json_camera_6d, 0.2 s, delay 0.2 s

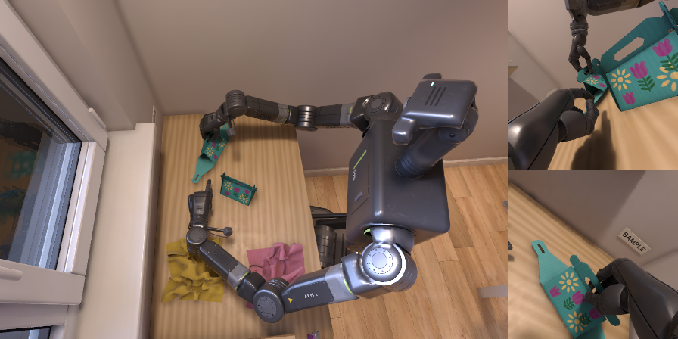R -170 -125 1147, -2 45 89, -100 3 -4, 0, tips 18 47 123, 21 62 127, 3 54 126, -12 52 120, -27 83 109. L -186 107 1107, -6 -12 99, 2 99 12, 0, tips 33 -78 94, 29 -108 121, 5 -40 64, -10 -38 58, -22 -38 55. Base. Camera 1861, 3 -44 -90
{"right": {"position": [-0.170, -0.125, 1.147], "rotation": [0.043, 0.894, -0.446, -0.999, 0.031, -0.036], "gripper": 0.000, "thumb": [0.018, 0.047, 0.123], "index": [0.021, 0.062, 0.127], "middle": [0.003, 0.054, 0.126], "ring": [-0.012, 0.052, 0.120], "little": [-0.027, 0.083, 0.109]}, "left": {"position": [-0.186, 0.107, 1.107], "rotation": [0.998, -0.029, 0.057, 0.022, 0.993, 0.117], "gripper": 0.000, "thumb": [0.033, -0.078, 0.094], "index": [0.029, -0.108, 0.121], "middle": [0.005, -0.040, 0.064], "ring": [-0.010, -0.038, 0.058], "little": [-0.022, -0.038, 0.055]}, "base": [0.000, 0.000, 0.000]}

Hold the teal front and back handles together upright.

{"right": {"position": [-0.168, -0.152, 1.091], "rotation": [0.042, 0.894, -0.446, -0.999, 0.030, -0.035], "gripper": 0.000, "thumb": [0.014, 0.065, 0.114], "index": [0.021, 0.051, 0.124], "middle": [0.005, 0.044, 0.120], "ring": [-0.013, 0.052, 0.120], "little": [-0.027, 0.083, 0.109]}, "left": {"position": [-0.187, 0.125, 1.100], "rotation": [0.997, -0.039, 0.060, 0.028, 0.984, 0.178], "gripper": 0.000, "thumb": [0.033, -0.078, 0.094], "index": [0.029, -0.110, 0.121], "middle": [0.005, -0.040, 0.064], "ring": [-0.010, -0.038, 0.058], "little": [-0.022, -0.038, 0.055]}, "base": [0.000, 0.000, 0.000]}
